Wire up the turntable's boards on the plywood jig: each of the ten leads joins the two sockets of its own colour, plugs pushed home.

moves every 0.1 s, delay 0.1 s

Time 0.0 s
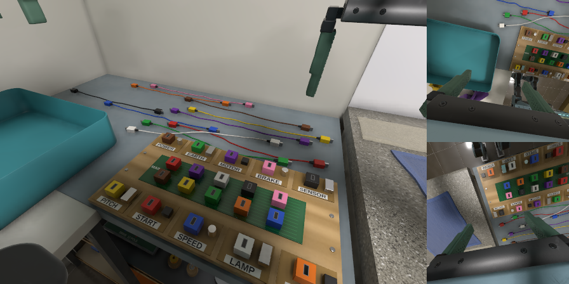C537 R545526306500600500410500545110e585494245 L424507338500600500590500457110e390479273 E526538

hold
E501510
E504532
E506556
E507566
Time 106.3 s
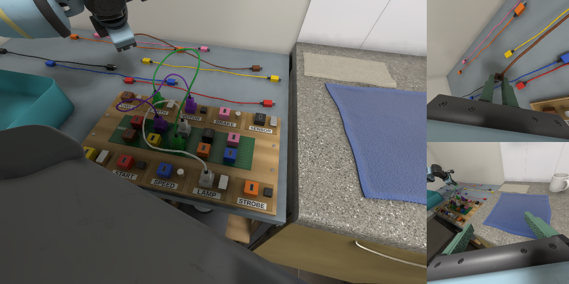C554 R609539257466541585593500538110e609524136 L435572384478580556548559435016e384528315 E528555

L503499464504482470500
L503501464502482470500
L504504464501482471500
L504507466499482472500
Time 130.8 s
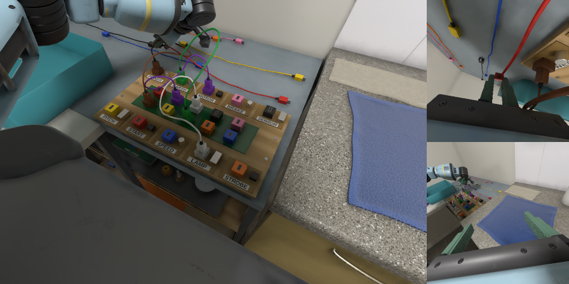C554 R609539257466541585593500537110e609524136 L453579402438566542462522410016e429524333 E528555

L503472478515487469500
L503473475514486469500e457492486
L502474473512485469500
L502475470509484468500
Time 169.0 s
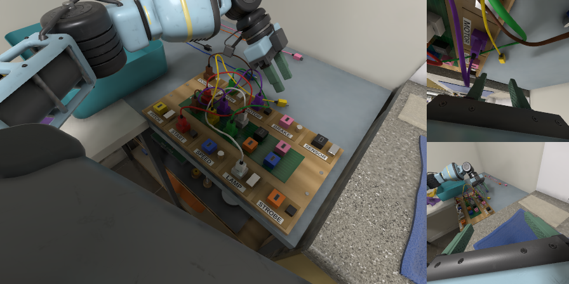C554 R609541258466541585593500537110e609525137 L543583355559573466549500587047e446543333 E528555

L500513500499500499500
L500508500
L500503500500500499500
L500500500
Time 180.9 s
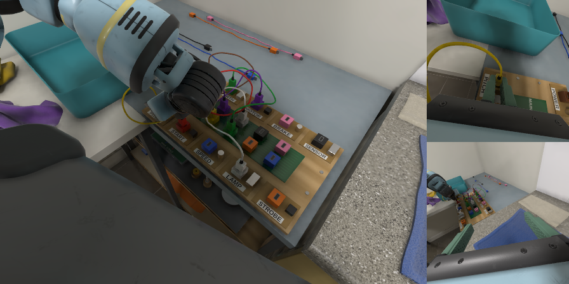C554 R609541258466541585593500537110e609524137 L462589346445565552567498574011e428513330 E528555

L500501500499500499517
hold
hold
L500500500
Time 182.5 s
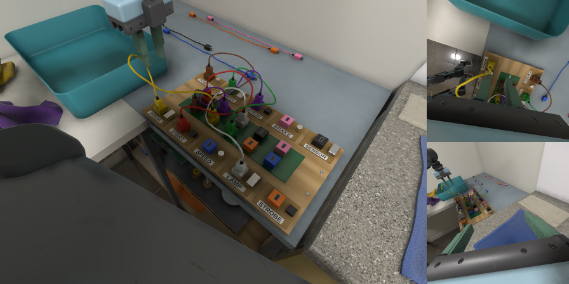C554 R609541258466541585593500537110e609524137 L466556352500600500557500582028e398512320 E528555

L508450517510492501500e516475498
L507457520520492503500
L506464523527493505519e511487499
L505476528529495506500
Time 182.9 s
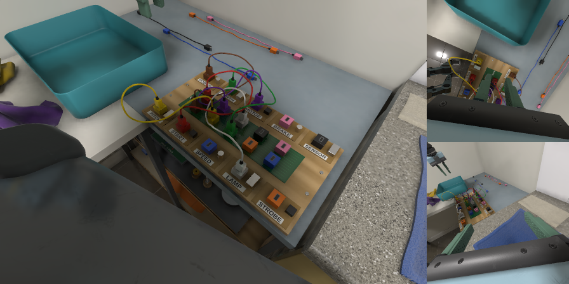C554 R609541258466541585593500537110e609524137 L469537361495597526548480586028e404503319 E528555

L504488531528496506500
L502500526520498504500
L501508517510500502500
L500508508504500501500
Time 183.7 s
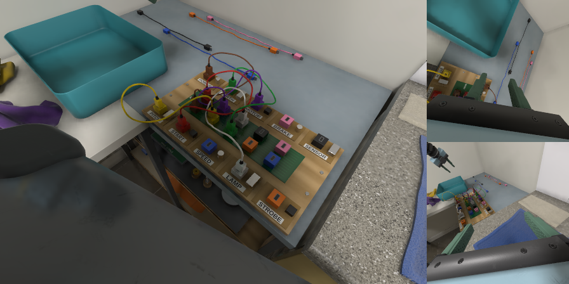C554 R609541258466541585593500537110e609524137 L470536372487584553547458578047e406503320 E528555

B501510480
B503516464
B505522451
B506527441
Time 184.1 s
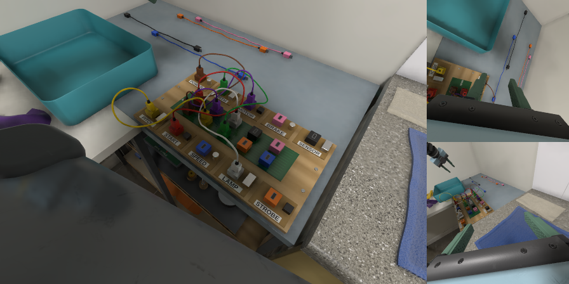C554 R609541258466541585593500537110e609524137 L470536372487584553547458578047e405503320 E528555

B506531434
B506533429
B507534427
B507533427
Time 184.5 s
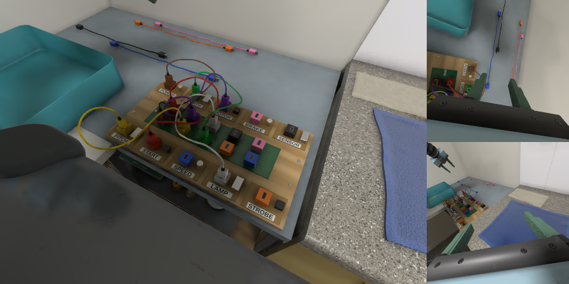C554 R609541258466541585593500537110e609524137 L470536372487584553547458578047e406503320 E528555

B507530433
B506527441
B504523451
B503517463
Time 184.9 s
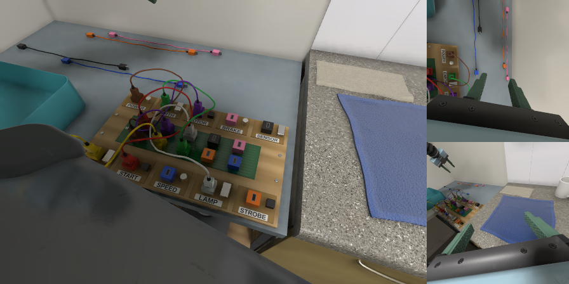C554 R609541258466541585593500537110e609524136 L470536372487584553547458578047e406503320 E528555

B502510477
hold
hold
hold
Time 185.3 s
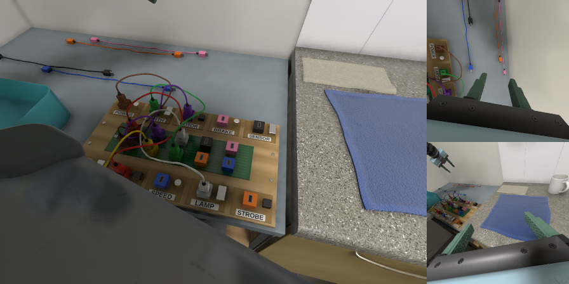C554 R609541258466541585593500537110e609524137 L470536372487584553547458578047e406503320 E528555

hold
hold
hold
hold
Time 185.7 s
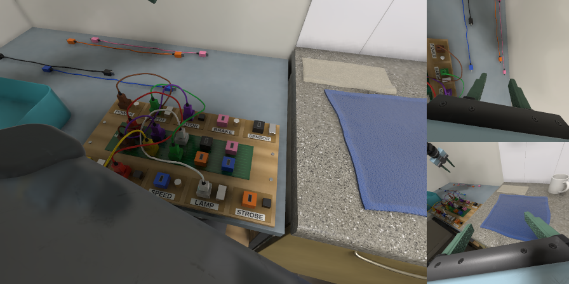C554 R609541258466541585593500537110e609524137 L470536372487584553547458578047e406503320 E528555

L501500501
L502504506500500498500
L505509513499499495500
L509518523498497485500e496522508
L513527531496495475500
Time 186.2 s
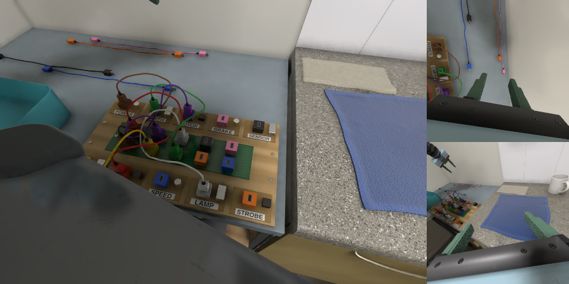C554 R609541258466541585593500537110e609524137 L471538375489585552545457578047e406504321 E528555

L512534536493494469500
L513535537491494466500
L514537535489494466500
L514538534487494467500
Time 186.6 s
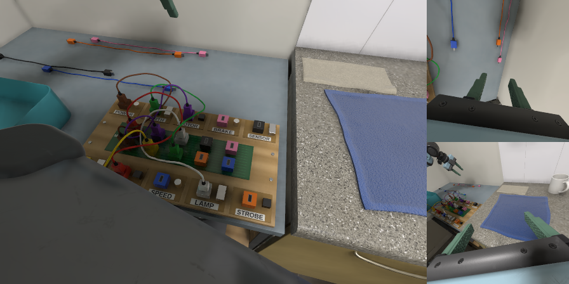C554 R609541258466541585593500537110e609524137 L477553391526586543514452587047e401521325 E528555

L514538533484494468500e504529507
L513539532482495469500e512529509
L511537529483496472500
L510535525483496475500
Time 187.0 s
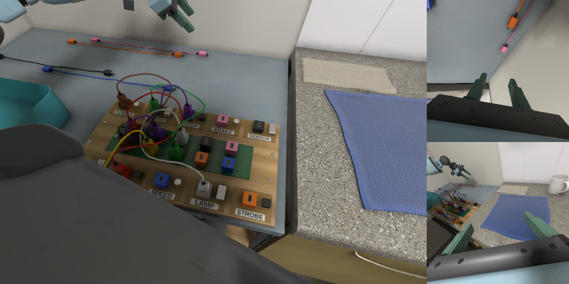C554 R609541258466541585593500537110e609524137 L482569405560575528488474596047e406534328 E528555

L509532520485497479500
L507533516488499485500
L505528511492500490500
L503519506
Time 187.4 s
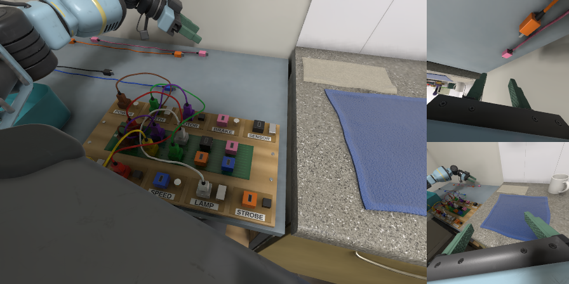C554 R609540257466541585593500537110e609524137 L485580413577561517481496598047e416544331 E528555

L500510502
hold
L500501500
hold
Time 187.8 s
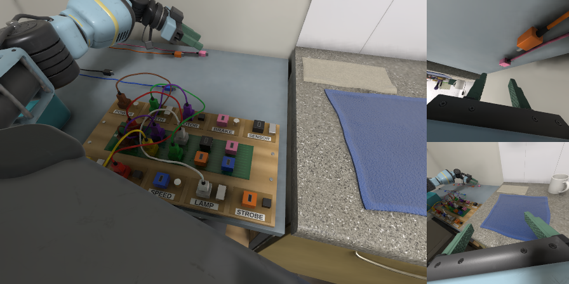C554 R609540257466541585593500537110e609524137 L486586414579559516481500598047e421548332 E528555

hold
hold
L501504502500498500490
L503509505500495500500
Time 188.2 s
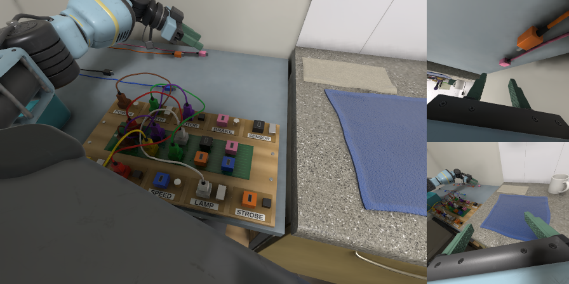C554 R609540258466541585593500537110e609524137 L486586415579559516480500598047e421548332 E528555

L505515506500494500500
L505517507500494500500
L504516505500496500500
L502513502500498500500
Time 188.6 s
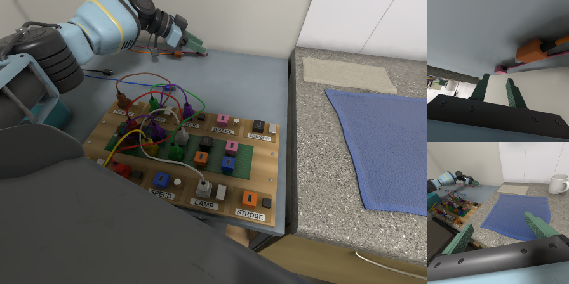C554 R609540258466541585593500537110e609524137 L488592417578559522472500596037e422550332 E528555

L501510500
L501506500
L501502501
hold
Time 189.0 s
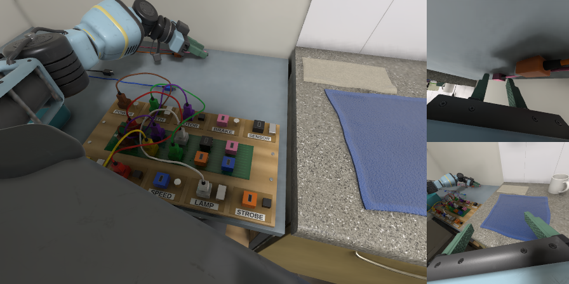C554 R609540257466541585593500537110e609524137 L488596417577559523471500596037e424553332 E528555

hold
L499500500500500500462
hold
L500500500
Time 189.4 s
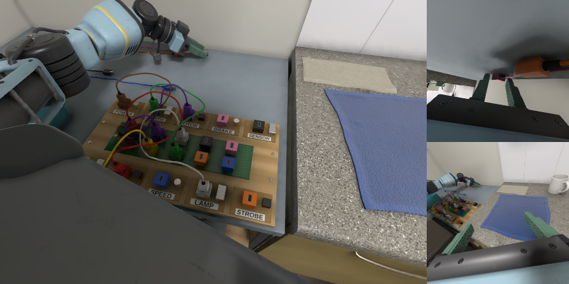C554 R609540258466541585593500537110e609524137 L488596418577559523471500596028e424553332 E528555

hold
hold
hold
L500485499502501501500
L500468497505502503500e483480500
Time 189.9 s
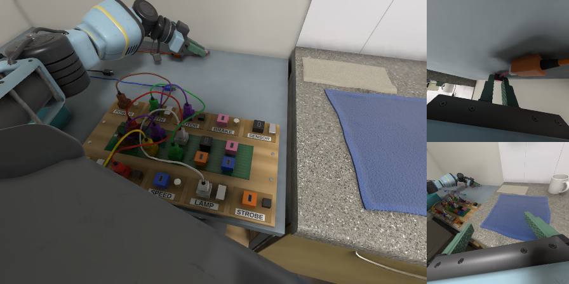C554 R609540257466541585593500537110e609524137 L488596417577559523472500596016e423552332 E528555

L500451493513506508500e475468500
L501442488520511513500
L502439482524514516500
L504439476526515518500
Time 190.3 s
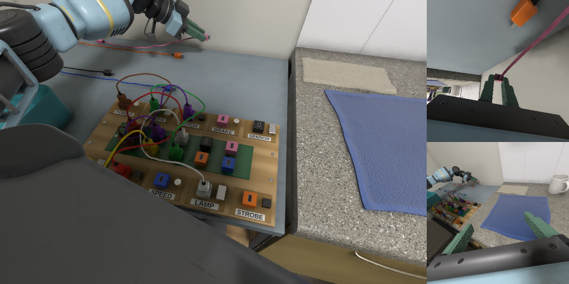C554 R609541258466541585593500538110e609524137 L489574414572564528485475596017e412538330 E528555

L505444469525516520500
L506448462524517521500e483467490
L508455455523517521500e486469490
L509461450522518521500e489472490
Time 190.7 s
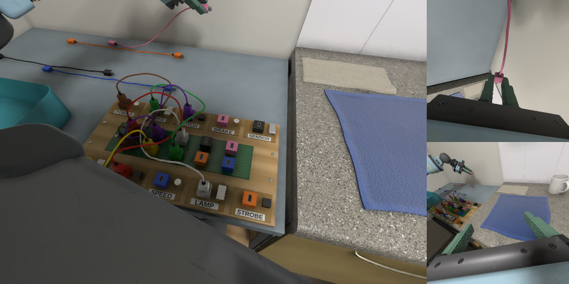C554 R609541258466541585593500537110e609525137 L491551399559571538519442579016e404524326 E528555

L510471444520518523500
L511477440519519524500
L512490438518519524500
L512500437517520525500
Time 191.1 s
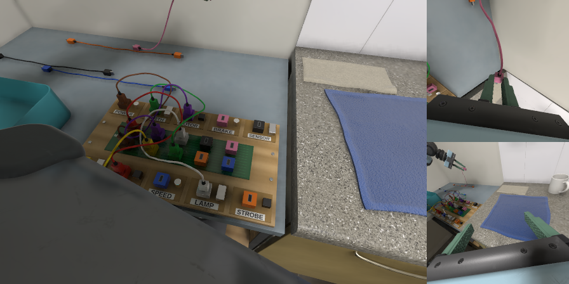C554 R609540258466541585593500537110e609524137 L496539375545577546559436549016e402514323 E528555

L512513438515521526500e514482500
L512524441513521526500e520480501
L510536447512521527500e527486505
L509545455511520527500e534492508
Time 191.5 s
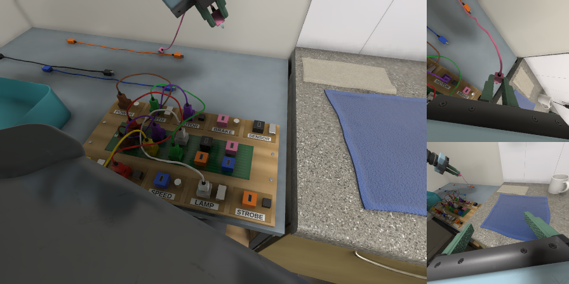C554 R609541258466541585593500537110e609524137 L501546349530580552589457513016e410507324 E528555

L507553464510520526500e539499510
L505555474508518524500e540504510
L504549483505513518500e532508510
L502541490502508510500e522513508
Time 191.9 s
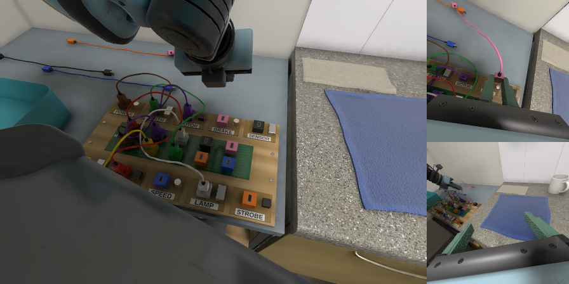C554 R609541258466541585593500537110e609524137 L503565336517581557598490485016e422507327 E528555

L501530495501504504500e512512506
L500521498500501501500e509509503
L500514499
L500511499
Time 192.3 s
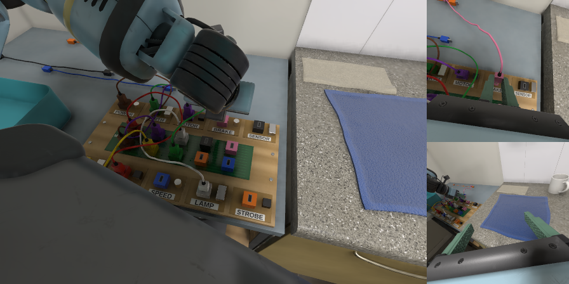C554 R609541258466541585593500537110e609524137 L504580333513581557598500478016e430513330 E528555

L500506499
hold
hold
hold
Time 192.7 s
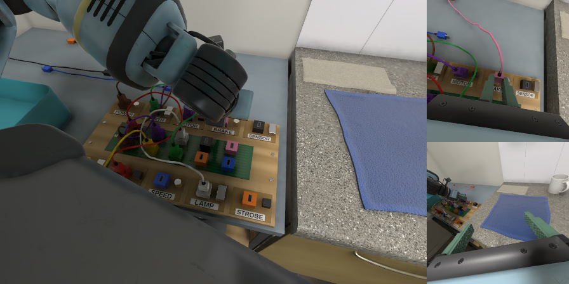C554 R609541258466541585593500537110e609524137 L504582333513581557598500478016e430514330 E528555

hold
L501500505
L501501509501499500500
L501501513
L501502515501499500500
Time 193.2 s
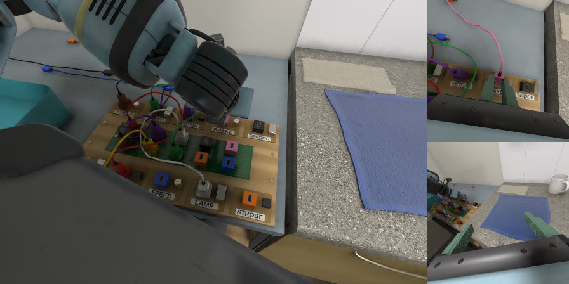C554 R609541258466541585593500537110e609524137 L504583335513581558598500479016e430514330 E528555

L501504513
L501506509501500500500
L500508504
L500509501
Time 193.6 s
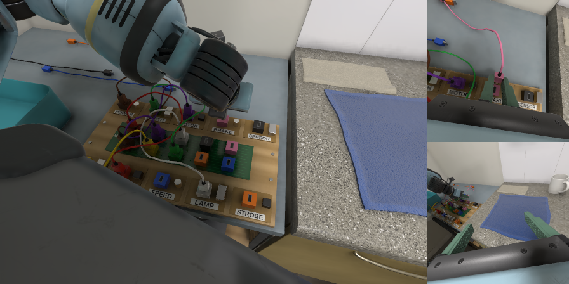C554 R609541258466541585593500537110e609524137 L505584340512580559598500479016e429516331 E528555

L500508499
L500506499
L500503498
L500501496e504497499
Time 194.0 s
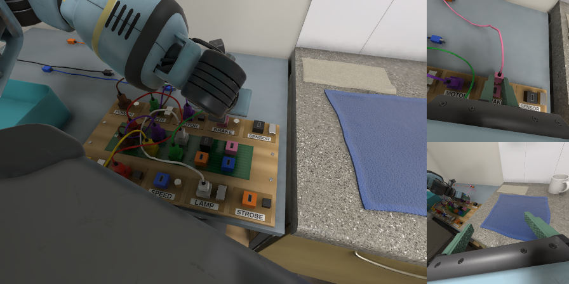C554 R609541258466541585593500537110e609524137 L504588340512580559598500479016e430518331 E528555

L499500495
L499500494
L498500492
L498499490
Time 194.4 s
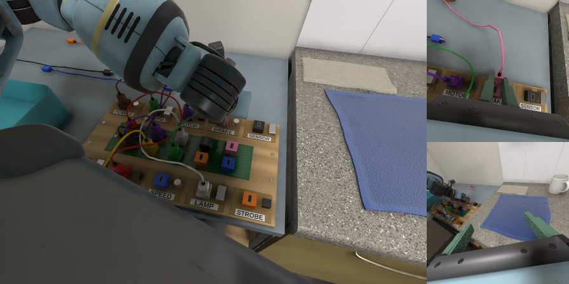C554 R609541258466541585593500537110e609524136 L504587339512579560598500479016e430517331 E528555

L498498491
L498497493
L499493496
L499491497
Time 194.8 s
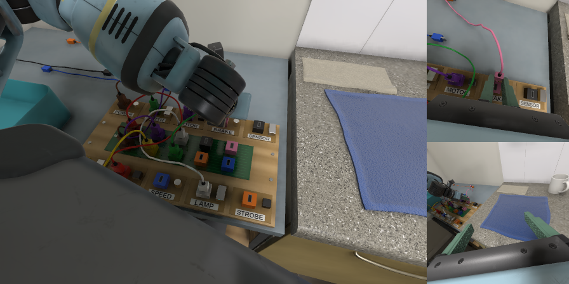C554 R609541258466541585593500537110e609524137 L504587337512579559598500479017e430516331 E528555

L499491496
L498493493
L498494492
L498496493
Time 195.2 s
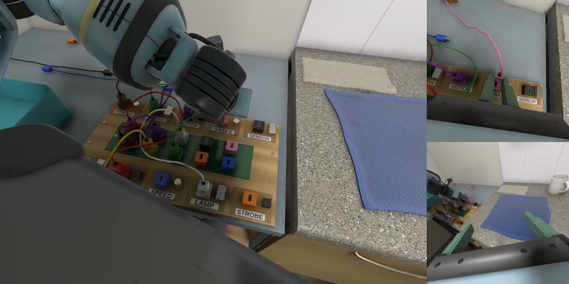C554 R609541258466541585593500537110e609524137 L503583335512580559598500479016e430515331 E528555

L499498495
hold
hold
hold
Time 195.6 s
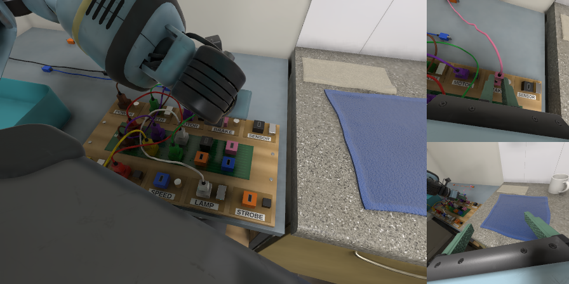C554 R609541258466541585593500537110e609524137 L503582333512580559598500479016e430514330 E528555

hold
hold
L500502500501500500500
L500503499502500500500
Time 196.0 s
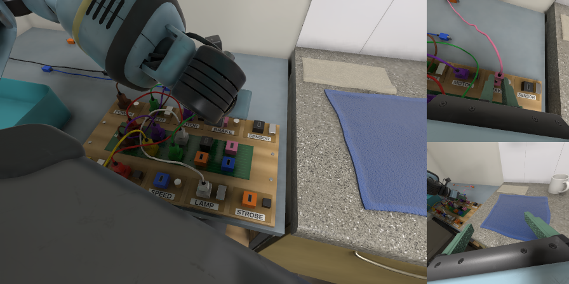C554 R609541258466541585593500537110e609524137 L503582333512580559598500479016e430514330 E528555

L500504497504500499500
L500505497504499498500
L500506497504499498500e507501501
L500506498503500499500
